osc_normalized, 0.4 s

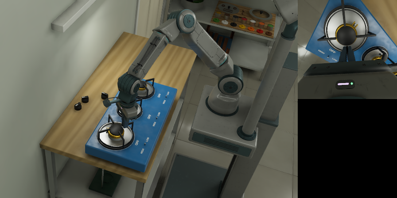R 441 364 128, 0 0 -100, 70 -71 0, 4. Base. Camera 143 1412 1246, 15 -74 -66, -95 -29 11

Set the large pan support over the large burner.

[0.000, 0.003, -0.005, 0.000, 0.000, 0.000, 0.67, 0.000, 0.000, 0.000]
